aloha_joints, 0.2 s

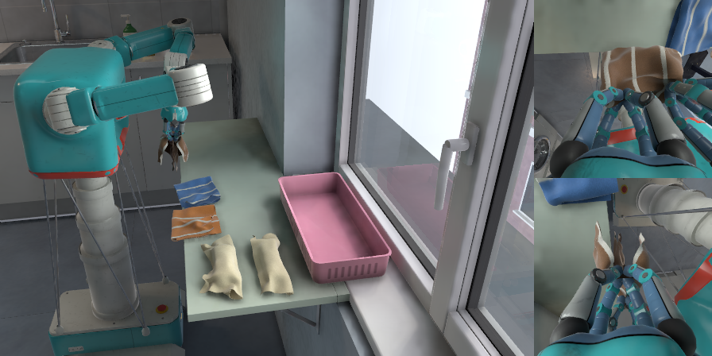R joints 101 34 -83 119 103 -64 -33, 281 9 147, -15 21 -97, -70 67 25, 1, tips 0 -9 125, 9 0 125, 0 5 123, -6 0 123. L joints 92 52 -78 134 -79 68 56, 274 88 147, -15 -22 -96, 75 -67 3, 3, tips 0 8 125, 7 0 122, 0 -9 124, -8 0 123. Torso joints 382. Base. Camera 376 -1494 768, 12 88 -47, 99 -14 -1
[1.599, 0.912, -1.370, 2.330, -1.377, 1.179, 0.973, 0.03, 0.000, 0.008, 0.125, 0.007, 0.000, 0.122, 0.000, -0.009, 0.124, -0.008, 0.000, 0.123, 1.759, 0.591, -1.450, 2.085, 1.792, -1.108, -0.576, 0.01, 0.000, -0.009, 0.125, 0.009, 0.000, 0.125, 0.000, 0.005, 0.123, -0.006, 0.000, 0.123, 0.382, 0.000, 0.000, 0.000]

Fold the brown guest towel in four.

[1.582, 0.903, -1.369, 2.364, -1.368, 1.165, 1.005, 0.00, 0.000, -0.023, 0.101, -0.028, 0.000, 0.090, 0.000, 0.028, 0.090, 0.028, 0.000, 0.090, 1.742, 0.580, -1.449, 2.116, 1.801, -1.099, -0.542, 0.00, 0.000, 0.023, 0.101, -0.029, 0.000, 0.088, 0.000, -0.031, 0.088, 0.031, 0.000, 0.088, 0.382, 0.000, 0.000, 0.000]
